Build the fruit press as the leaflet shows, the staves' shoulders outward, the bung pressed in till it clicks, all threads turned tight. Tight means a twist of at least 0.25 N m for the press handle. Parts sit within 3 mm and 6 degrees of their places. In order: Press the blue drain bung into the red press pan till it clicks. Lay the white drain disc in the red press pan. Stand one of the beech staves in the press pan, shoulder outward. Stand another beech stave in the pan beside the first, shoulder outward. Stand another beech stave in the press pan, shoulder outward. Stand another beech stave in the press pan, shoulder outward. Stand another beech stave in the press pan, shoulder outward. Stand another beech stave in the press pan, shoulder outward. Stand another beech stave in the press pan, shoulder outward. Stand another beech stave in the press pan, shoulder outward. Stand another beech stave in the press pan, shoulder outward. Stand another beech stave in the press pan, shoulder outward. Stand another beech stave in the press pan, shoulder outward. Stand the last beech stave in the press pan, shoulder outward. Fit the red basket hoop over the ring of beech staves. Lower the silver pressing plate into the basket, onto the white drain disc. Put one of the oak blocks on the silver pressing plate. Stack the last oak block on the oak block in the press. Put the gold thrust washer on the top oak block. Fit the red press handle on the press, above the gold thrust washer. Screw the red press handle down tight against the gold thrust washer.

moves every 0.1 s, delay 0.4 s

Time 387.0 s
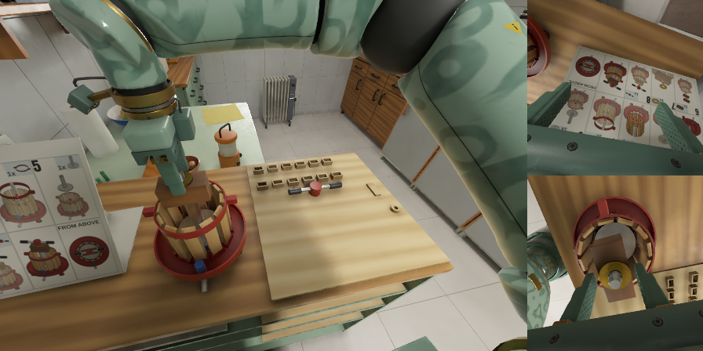C544 R467559315500600500480500598050e540502313 L398545281495599516403499474110e369519213 E484543

R550504525
R553509526499501499500
R552512526
R551515526
R551518526
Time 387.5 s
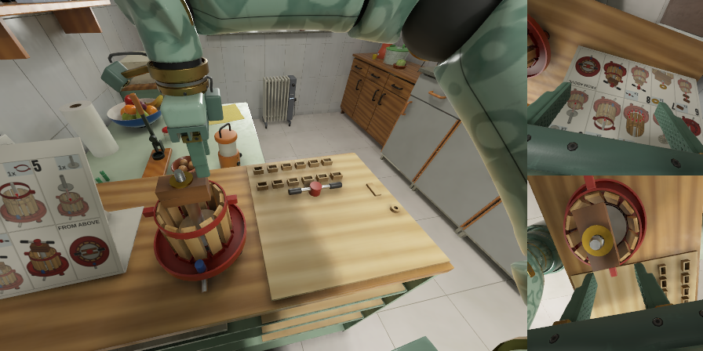C544 R480554322499600500480500598050e553500315 L398545281495599516403499474110e369519213 E484543

R550522525
R548524524
R547527524
R545531522
R541537520
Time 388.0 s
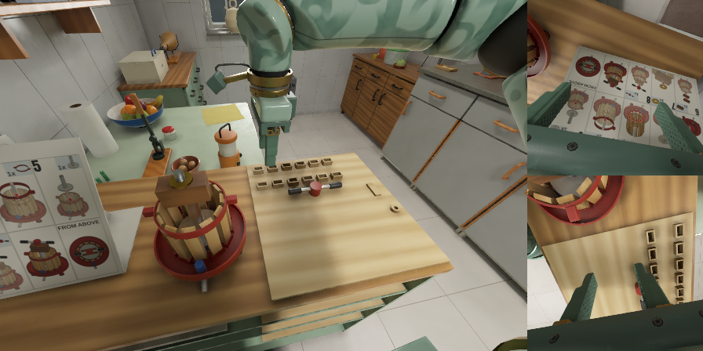C544 R508562336499600499481501598050e578505316 L398545281495599516403499474110e369519213 E484543

R536540519
R528543515
R520543510
R511534505
R504524501
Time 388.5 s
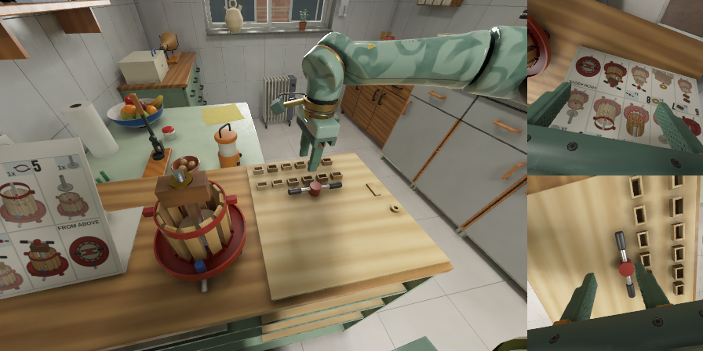C544 R533579349499600499480501598050e596515314 L398545281495599516403499474110e369519213 E484543

R501515500
R500509500
R500504499
hold
hold
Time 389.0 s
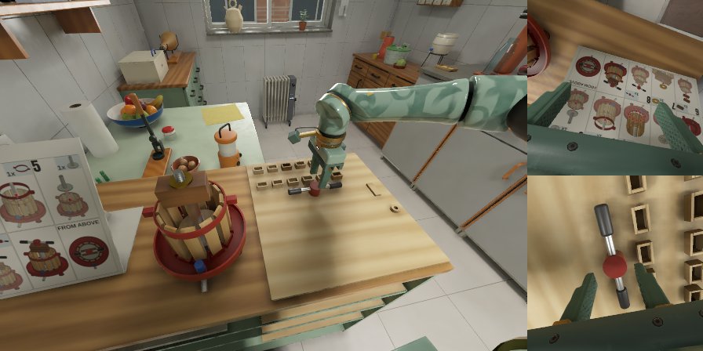C544 R543600354499600499481501598050e601526314 L398545281495599516403499474110e369519213 E484543

R500499500
R500501500
R500509500500501499500
R500517500
R500517500
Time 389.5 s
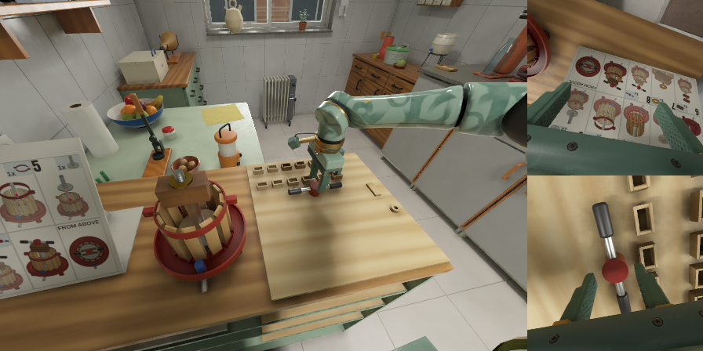C544 R543602354499600499481501598050e601527314 L398545281495599516403499474110e369519213 E484543

R500511499
R500505499
hold
R500500500500500499500
R500500500500500499460
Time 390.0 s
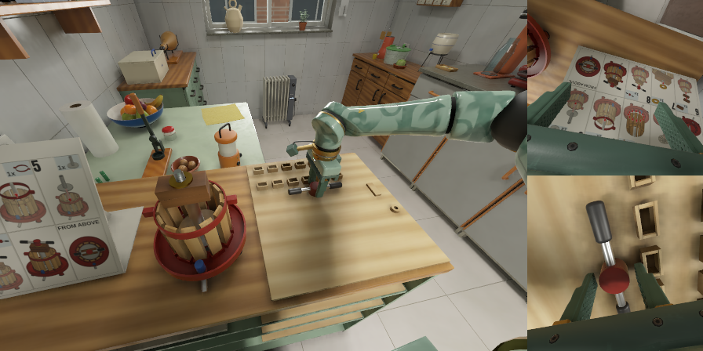C544 R543608354500600499482501598050e600530315 L398545281495599516403499474110e369519213 E484543

R500499499500500500460
R500499499500500500460
R500499500500500500490
R500499500500500500490
R500499499500500500490
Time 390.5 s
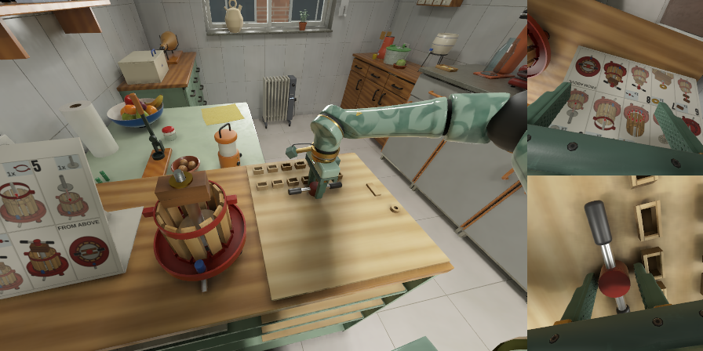C544 R543609354501600499482501598036e599530316 L398545281495599516403499474110e369519213 E484543

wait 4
R500489500
R499477499500499501500
R494461497500498501500
R489449494500497500500e496472497
R481445489500496499500
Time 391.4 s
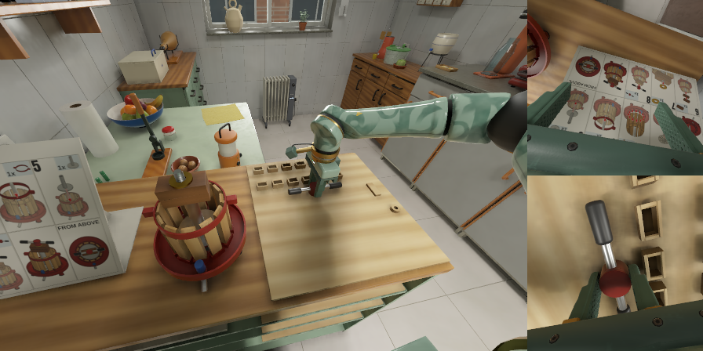C544 R543609353501600499482501598036e599530316 L398545281495599516403499474110e369519213 E484543

R473445486500495500500
R467448483500494500500
R463453480500493500500
R458457478500493500500
R455461476500494500500
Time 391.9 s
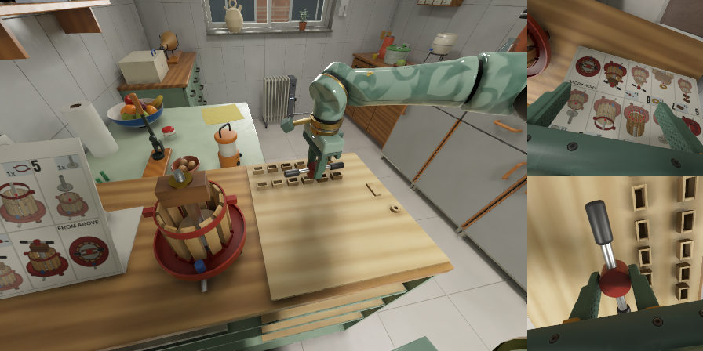C544 R536585350501600499476501597036e598519314 L398545281495599516403499474110e369519213 E484543

R453464475500494501500
R452467474500493501500
R451471474500494501500
R449475474500494501500
R448478473500494500500
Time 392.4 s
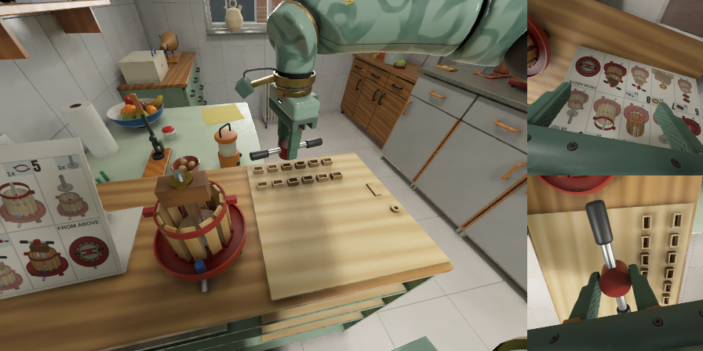C544 R514561339501600499464501593036e584505315 L398545281495599516403499474110e369519213 E484543

R447481472500495500500
R449487473500496501500
R454493475500497501500
R467503482
R480510490
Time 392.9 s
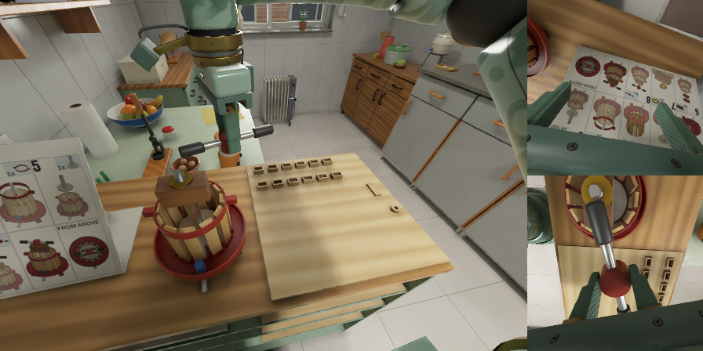C544 R486547325501600499454501589036e559496313 L398545281495599516403499474110e369519213 E484543

R492510497
R499508500
R501504500
hold
hold
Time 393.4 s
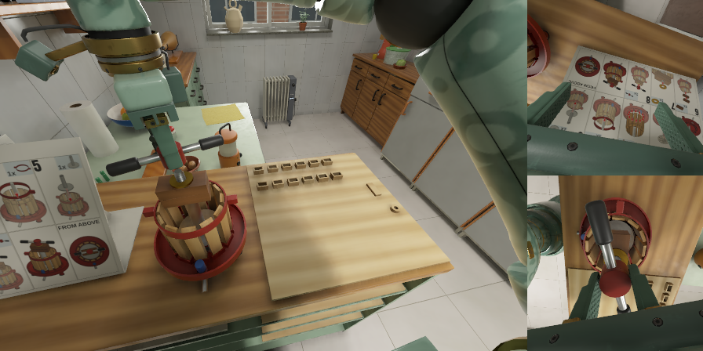C544 R467547315501600499450501587036e539496309 L398545281495599516403499474110e369519213 E484543

R501499500
R501501500
R501503500
R501504500
R501505499500500501500
R501504499
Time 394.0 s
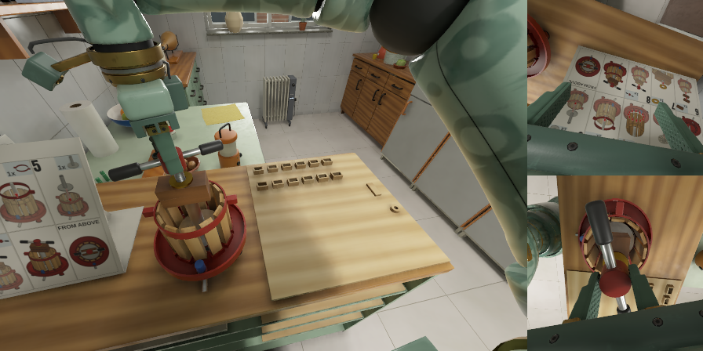C544 R467549315500600499451501587036e539497310 L398545281495599516403499474110e369519213 E484543

R501502500
hold
R501500500
hold
R501500500500501500500
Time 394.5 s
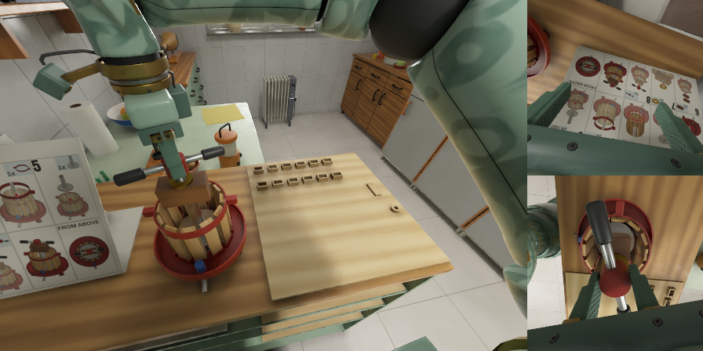C544 R467552315500600499451501587036e539499311 L398545281495599516403499474110e369519213 E484543

R501500500500515500500
R501500500500535500500
R501500500500546500500
R501500500500549500500
R501500500500549500500
R501499500500549500500
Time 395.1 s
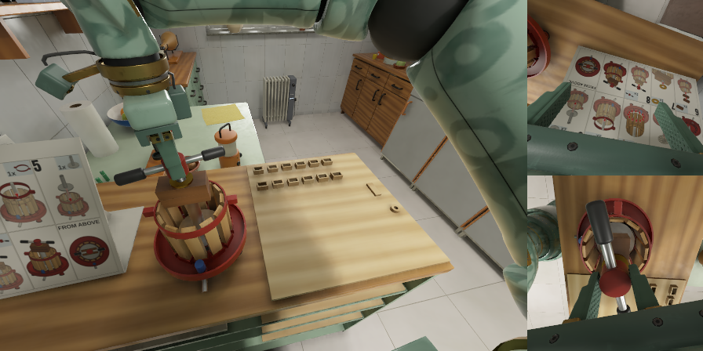C544 R467552315500600499459501591036e540499311 L398545281495599516403499474110e369519213 E484543

R501499500500549500500
R501499500500548500500
R501499500500548500500
R501498500500548500500
R501498500500548500500
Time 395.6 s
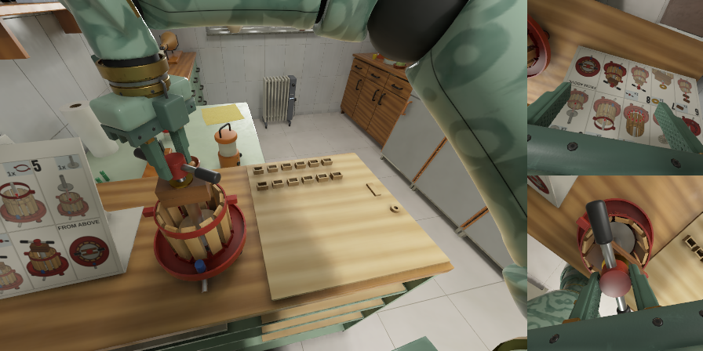C544 R467552315500600500549500587036e539499311 L398545281495599516403499474110e369519213 E484543

R501498500500548500500
R501497500500534500500
R501497500500513500500
hold
hold
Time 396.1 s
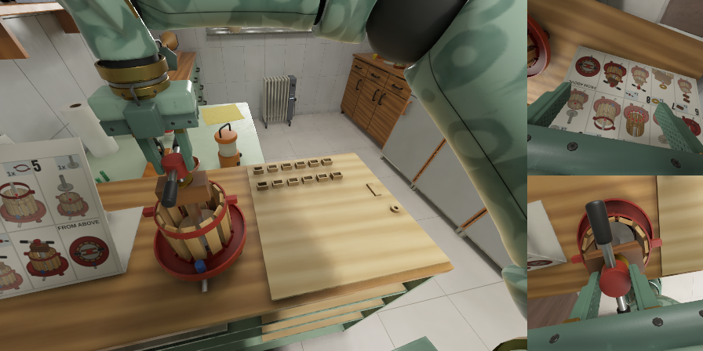C544 R467552315500600500599500512036e539499311 L398545281495599516403499474110e369519213 E484543

R501499499500500500500
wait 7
R501499499500500500518
hold
hold
R500500500
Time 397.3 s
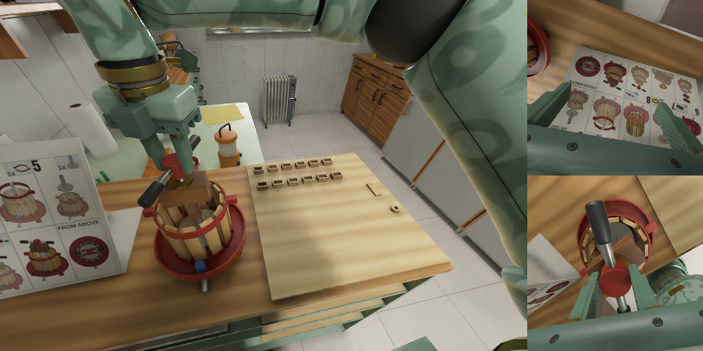C544 R467553315501600500598499482036e539500312 L398545281495599516403499474110e369519213 E484543

R500499500
R500491500
R501481500500500500491
R506478499
R513481499499500500469
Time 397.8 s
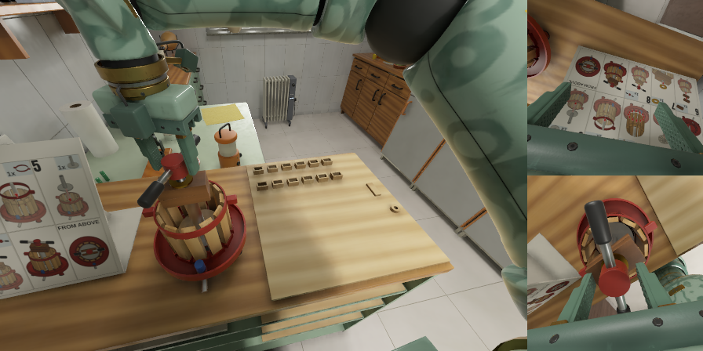C544 R467552315501600500598499482054e539500312 L398545281495599516403499474110e369519213 E484543

R525489498
R535497497500500500489
R528505490500500500500
R514511481499500500495
R498515475
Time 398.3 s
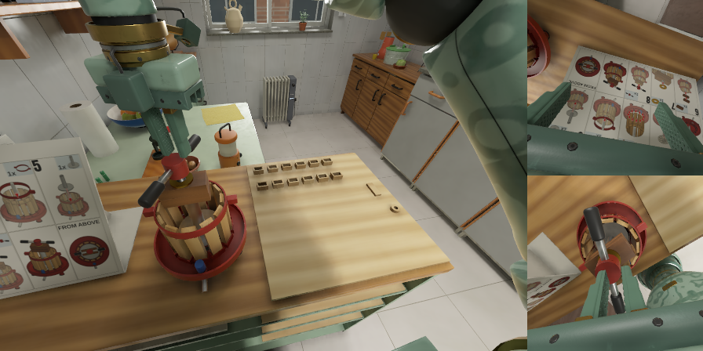C544 R473544315501600499598499482018e545495310 L398545281495599516403499474110e369519213 E484543

R486516473
R481512477
R480506484
R478502490
R474500495500500500500
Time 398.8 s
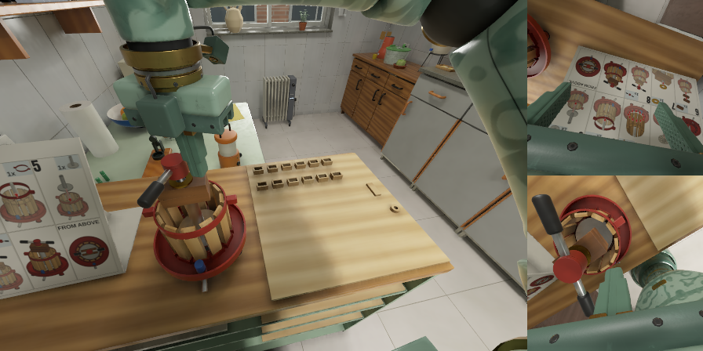C544 R479549306500600499598500482000e552496313 L398545281495599516403499474110e369519213 E484543

R471500502
R468500508
R468500521
R471501534
R484501544
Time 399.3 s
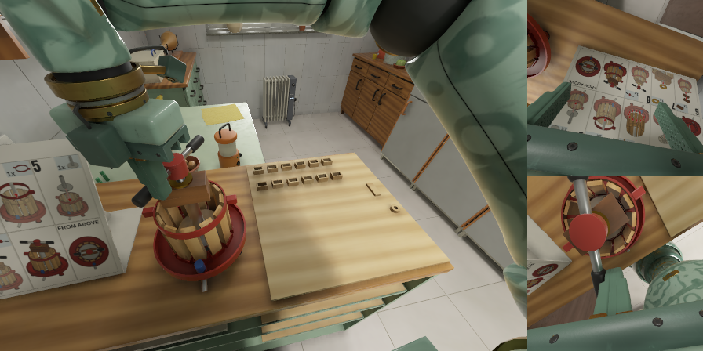C544 R466551300501600499598499482000e538498310 L398545281495599516403499474110e369519213 E484543

R500500549
R519500545
R534500537
R544499521
R549499503
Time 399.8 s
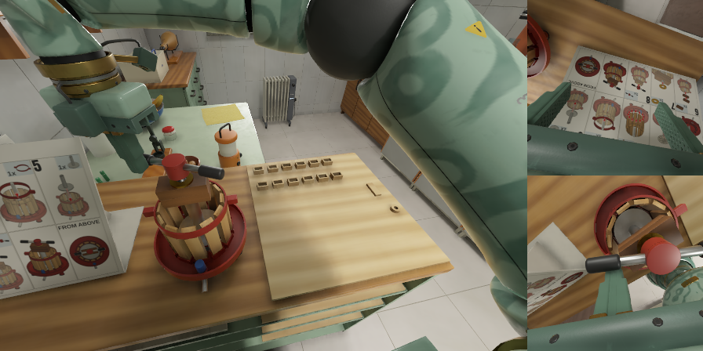C544 R453552317501600498598498482000e524501305 L398545281495599516403499474110e369519213 E484543

R546499484
R539500468
R523500456
R506499449
R487500452
